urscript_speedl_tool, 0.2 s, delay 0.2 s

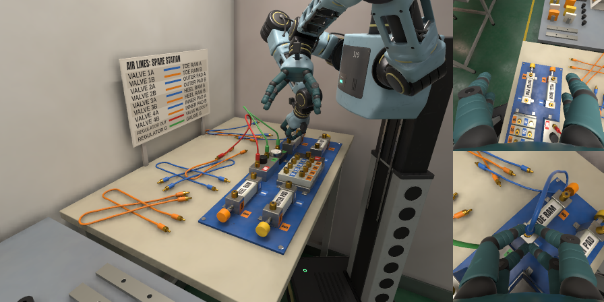R 258 395 1064, -8 81 58, 97 -8 25, 7, tips 18 -10 129, 19 14 130, -19 5 131, -19 -4 131. L 164 181 704, -23 77 -60, -94 0 35, 112, tips 19 66 131, 19 -66 131, -19 -66 131, -19 66 131. Base. Camera 495, -1 40 92, 100 2 0

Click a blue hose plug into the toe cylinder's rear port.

speedl(in_tool([0.000, 0.000, 0.000, 0.00, 0.00, 0.00]), a=5) # right
rq_move(255) # right
set_thumb([0.000, 0.000, 0.000]) # right
set_index([0.000, 0.000, 0.000]) # right
set_middle([0.000, 0.000, 0.000]) # right
set_ring([0.000, 0.000, 0.000]) # right
speedl(in_tool([0.000, 0.000, 0.000, 0.00, 0.00, 0.00]), a=5) # left
rq_move(0) # left
set_thumb([0.000, 0.000, 0.000]) # left
set_index([0.000, 0.000, 0.000]) # left
set_middle([0.000, 0.000, 0.000]) # left
set_ring([0.000, 0.000, 0.000]) # left
set_base([0.000, 0.000, 0.00])
